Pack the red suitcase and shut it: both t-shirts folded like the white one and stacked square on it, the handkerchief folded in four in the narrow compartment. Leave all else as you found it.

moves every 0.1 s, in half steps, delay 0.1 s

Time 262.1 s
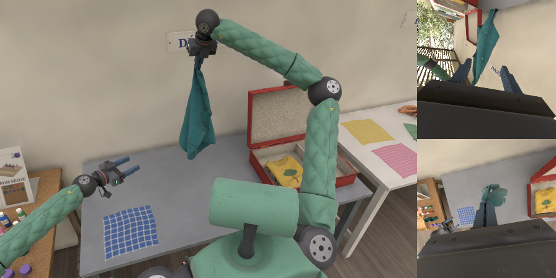C538 R492625535481594530593507536002e613625482 L425707475569510571428500570065e337699320

hold
hold
hold
hold
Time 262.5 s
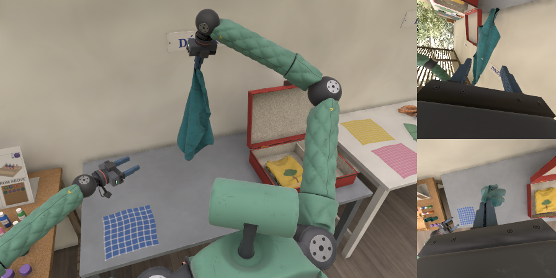C538 R492625535481594530593507536002e613625482 L425707475569510571428500570065e337699320

hold
hold
hold
hold
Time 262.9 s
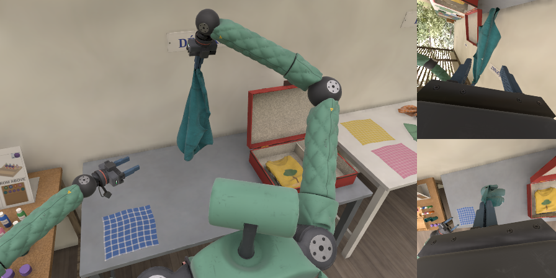C538 R492625535481594530593507536002e613625482 L425707475569510571428500570065e337699320

hold
hold
hold
hold
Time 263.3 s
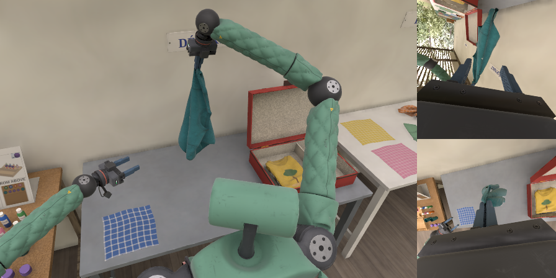C538 R492625535481594530593507536002e613625482 L425707475569510571428500570065e337699320

hold
hold
hold
hold
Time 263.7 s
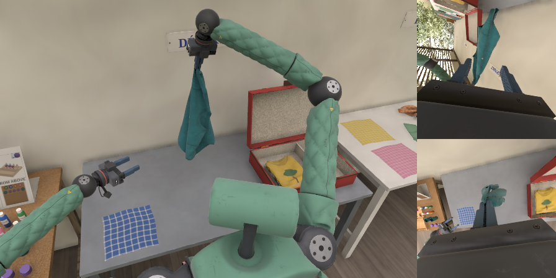C538 R492625535481594530593507536002e613625482 L425707475569510571428500570065e337699320

hold
hold
hold
hold
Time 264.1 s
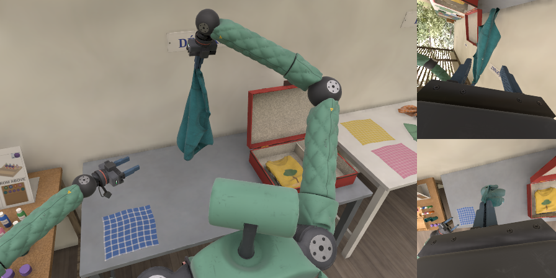C538 R492625535481594530593507536002e613625482 L425707475569510571428500570065e337699320

hold
hold
hold
hold
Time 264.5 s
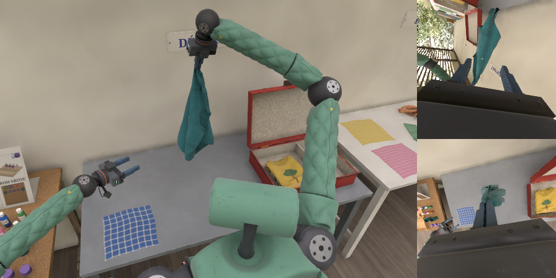C538 R492625535481594530593507536002e613625482 L425707475569510571428500570065e337699320

hold
hold
hold
hold
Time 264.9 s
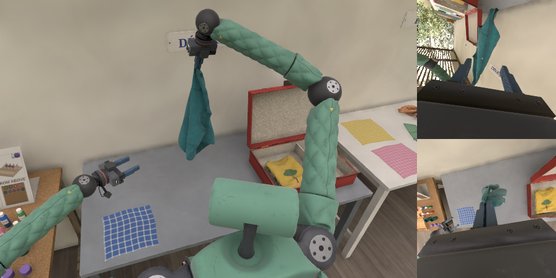C538 R492625535481594530593507536002e613625482 L425707475569510571428500570065e337699320

hold
hold
hold
hold
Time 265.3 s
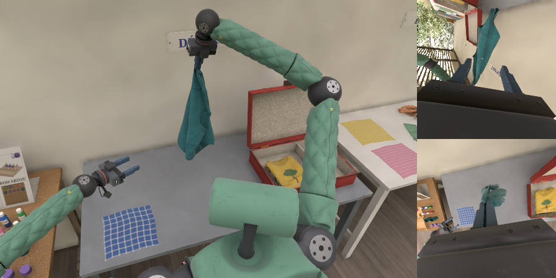C538 R492625535481594530593507536002e613625482 L425707475569510571428500570065e337699320

hold
hold
hold
hold
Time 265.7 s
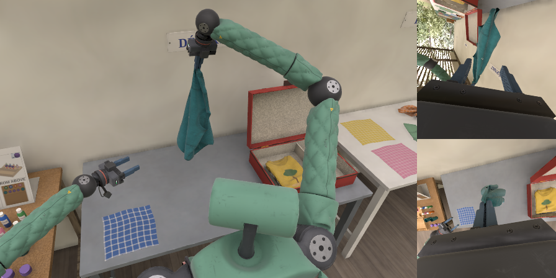C538 R492625535481594530593507536002e613625482 L425707475569510571428500570065e337699320

hold
hold
hold
hold
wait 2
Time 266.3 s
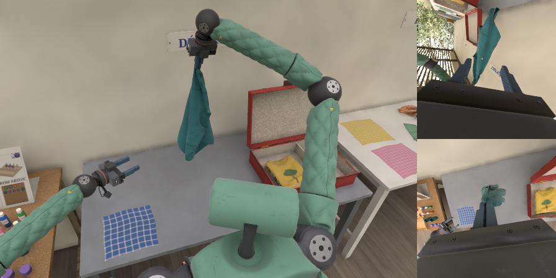C538 R492625535481594530593507536002e613625482 L425707475569510571428500570065e337699320

hold
hold
hold
hold
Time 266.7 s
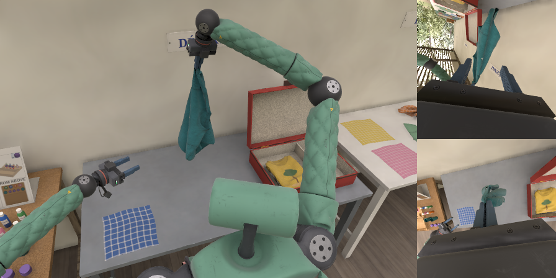C538 R492625535481594530593507536002e613625482 L425707475569510571428500570065e337699320

hold
hold
hold
hold
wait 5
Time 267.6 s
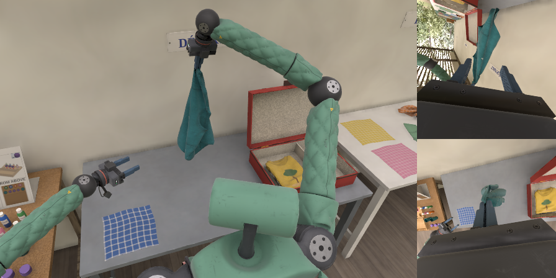C538 R492625535481594530593507536002e613625482 L425707475569510571428500570065e337699320

hold
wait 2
L518506500500494500500
L533514502500490502500
L540518505498488501500
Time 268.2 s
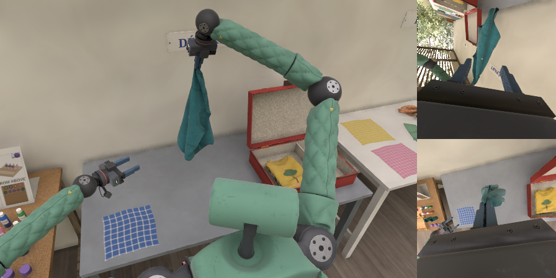C538 R492625535481594530593507536002e613625482 L426708475568510572427500569065e337699320

L540518505498486501500
L540518505498486501500
L540516505498488501500
L547520509498484501500e504440561
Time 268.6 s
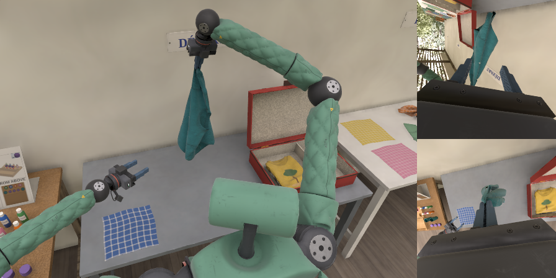C538 R492626535481594530593507536002e613625482 L434713477561512578421501561065e337693325

L557528512497480503500e504440577
L564534515495478503500e508442596
L568536518495476503500e512456614
L571538519495474503500e518470630
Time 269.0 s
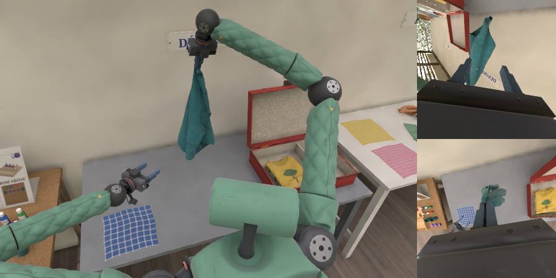C538 R492625535481594530593507536002e613624482 L445719480550514585414501550065e338680340

L573536520495474503500
L573534522495474503500
L570532525498472501500
L570532527500472502500
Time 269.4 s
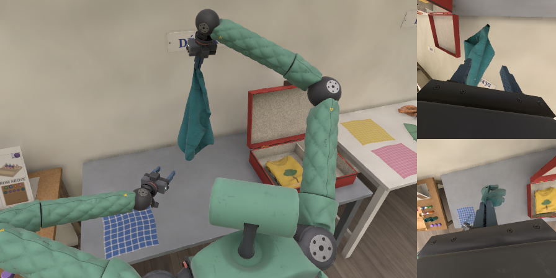C538 R492626535481594530593507536002e613624482 L460728484533519593406500533065e344673368

L569530529500472500500e573498666
R503496497 L567528530500472500500
L566528532500472502500
L557524528498476500500
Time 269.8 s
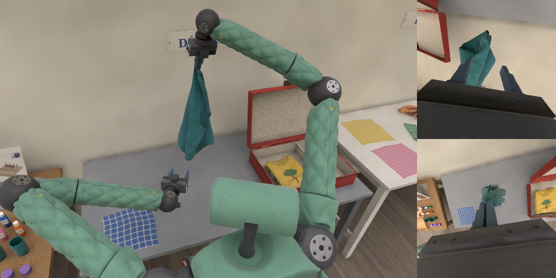C538 R492626535481594530593507536002e613624482 L474735491513519597401500513065e359672403

L546518521500480500500
L528508513500488500500e544512556
hold
hold
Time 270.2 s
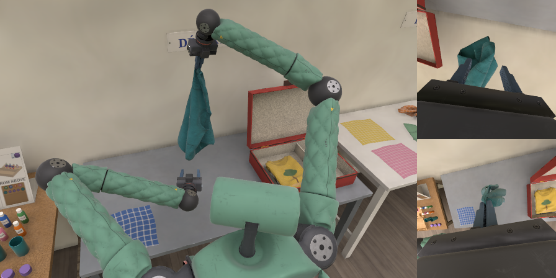C538 R493626536481594530593507536002e613624482 L484740496499520598400500499065e373675423

hold
L499498498
hold
hold
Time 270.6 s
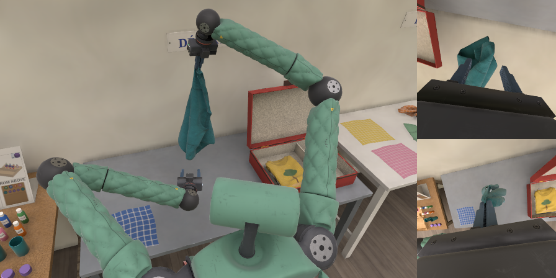C538 R493625535481593530593507536002e613624481 L484740496499520598400500499065e373675423

L498498500
hold
L499498498
hold
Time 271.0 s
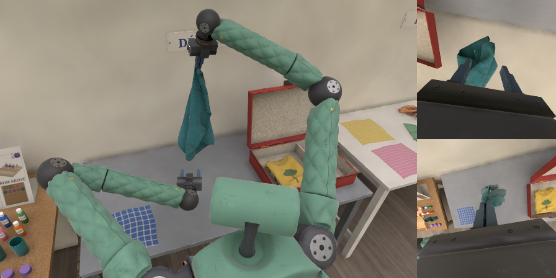C538 R493625535481594530593507536002e613624482 L484740497499520598400500499065e373675423

hold
hold
L494504523500496500500
L490510549500492500497
L489512561500490500500
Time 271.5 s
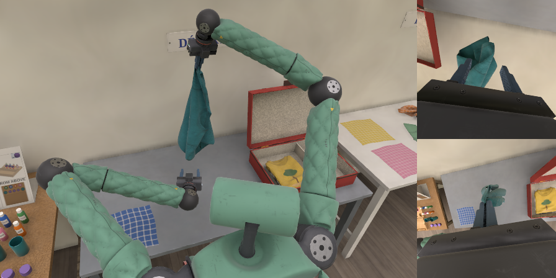C538 R493625535481594530593507536002e613624482 L483741498498520598400500498065e373676423

L489512561500492500500e521512524
L490510557502492500500
L490508557502492500495
L492510558500494500500
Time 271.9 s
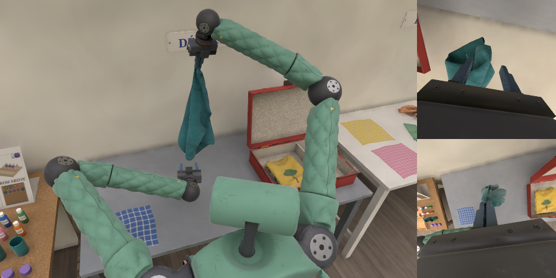C538 R493626536481594530593507536002e613624482 L481744512491520598400500491062e377677428

L492510560500496500494
L490512557e518510519
L491510555500500500480e517508516
L496504536e510510511
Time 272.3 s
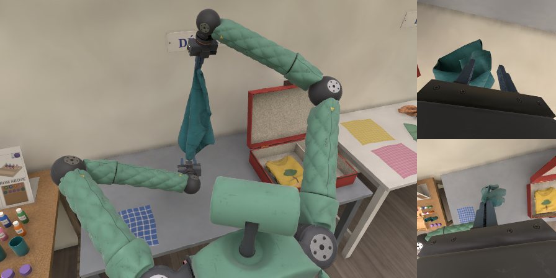C538 R493625536481594530593507536002e613624482 L479747525488520597401500487051e380680432

L499500512500500500469
L500496500
L500496500
hold
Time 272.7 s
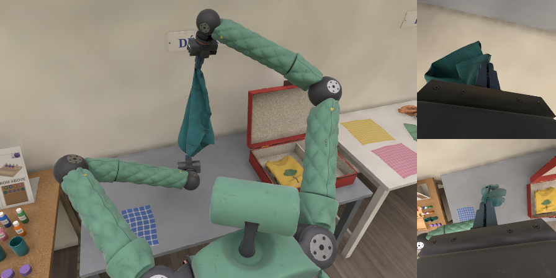C538 R493625535481594530593507536002e613624481 L479748531488520597401500488003e382680433

hold
hold
hold
hold
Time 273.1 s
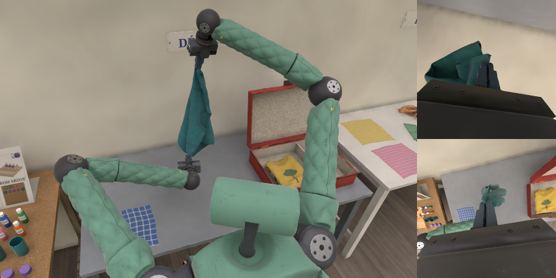C538 R493625536481594530593507536002e613624481 L479748531488520597401500488003e382680433

L499496496
hold
hold
hold
L500496498
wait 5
B500498503
B498490513
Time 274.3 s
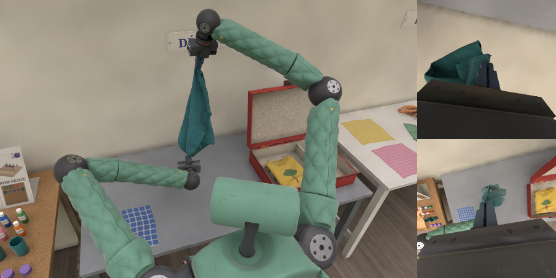C538 R493625535481594530593507536002e613624481 L478747531488520597401500488003e382680433

B496478528
B495466541
B494456552
B493449561
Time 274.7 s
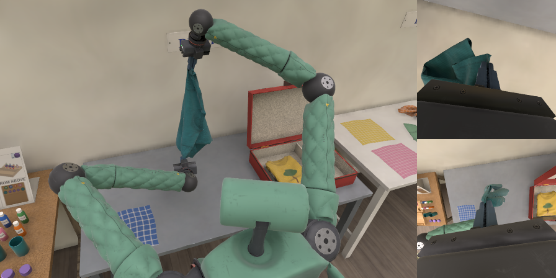C538 R484625532479594528589507545002e611624488 L471747526479520596402500478003e383680423

B492447565
B493447565
B494452558
B494458551
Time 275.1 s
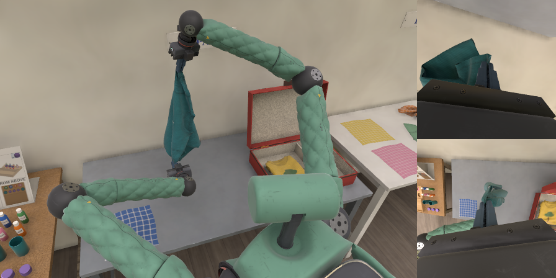C538 R472625525473593524579507561002e603624505 L459747517461520590408500460003e392680398

B495470538
B497481524
hold
hold
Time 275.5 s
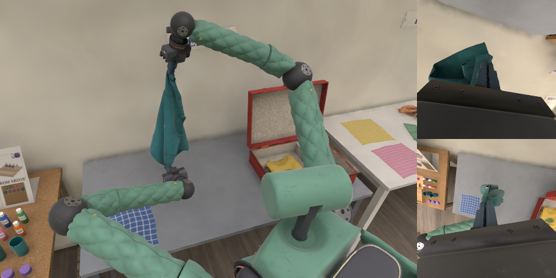C538 R465625521471594521573507568002e596624514 L453747511453520586412500452003e399680384

hold
hold
L504496499
hold
